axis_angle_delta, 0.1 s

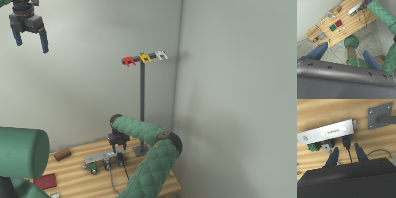R 859 145 864, 0 0 -100, 71 -71 0, 49. L 561 314 1650, 0 0 -100, 0 -100 0, 110. Camera -249 -514 2298, 70 31 -64, 41 -91 1

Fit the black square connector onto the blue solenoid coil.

right position: -0.8 -0.9 2.9; rotation: -0.30 0.94 -0.15 0.2
left position: -0.1 -0.1 0.1; rotation: 0.63 -0.77 -0.08 0.1
